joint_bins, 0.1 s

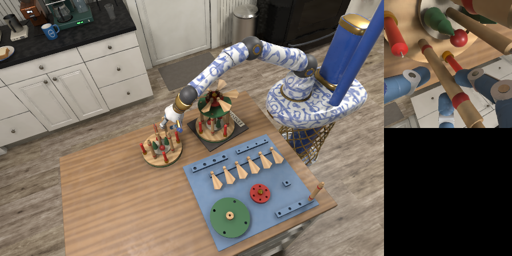R joints 11 55 28 60 -54 52 64, 772 -46 129, 44 -29 -85, 69 -49 53, 28, tips 0 -30 146, 17 8 148, -16 7 148. Torso joints 571. Base. Camera 849 709 1033, -16 -59 -79, -93 36 -8

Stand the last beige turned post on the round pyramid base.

128 125 129 127 131 133 126 80 128 129 128 129 129 128 127 129 128 128 128 128 128
